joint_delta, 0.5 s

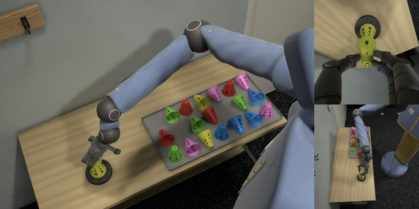R joints 71 21 -97 94 -56 -43 47, 824 66 178, 48 13 -87, -24 97 1, 30, tips 0 -27 176, 15 27 178, -15 23 178. Torso joints 892. Base. Camera 56 487 1570, 39 -45 -80, -82 -57 -8

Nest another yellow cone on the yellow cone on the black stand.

R487501481485550500471485t500509497i500493498m500493498
